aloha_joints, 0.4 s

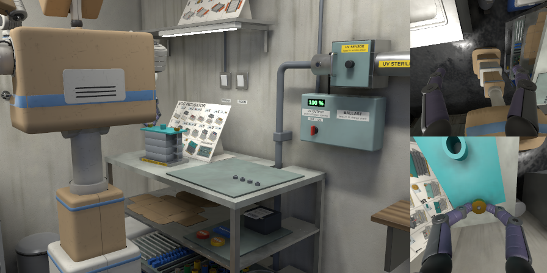R joints 107 6 126 69 59 28 110, 463 -480 178, 0 0 -100, 14 99 0, 22, tips 0 -19 145, 0 20 146. L joints 142 1 -128 82 -62 54 -103, 431 124 398, 1 0 -100, -1 -100 0, 126, tips 0 75 146, 0 -74 147. Torso joints 636. Base. Camera -1263 429 458, 80 -58 -18, -59 -81 -1
[2.472, 0.023, -2.237, 1.432, -1.075, 0.950, -1.802, 1.00, 0.000, 0.075, 0.146, 0.000, -0.074, 0.147, 1.871, 0.104, 2.199, 1.208, 1.032, 0.487, 1.925, 0.18, 0.000, -0.019, 0.145, 0.000, 0.020, 0.146, 0.636, 0.000, 0.000, 0.000]

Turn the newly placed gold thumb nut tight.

[2.471, 0.020, -2.238, 1.429, -1.075, 0.952, -1.802, 1.00, 0.000, 0.075, 0.146, 0.000, -0.074, 0.147, 1.872, 0.105, 2.202, 1.209, 1.029, 0.490, 1.933, 0.32, 0.000, -0.030, 0.146, 0.000, 0.029, 0.146, 0.636, 0.000, 0.000, 0.000]
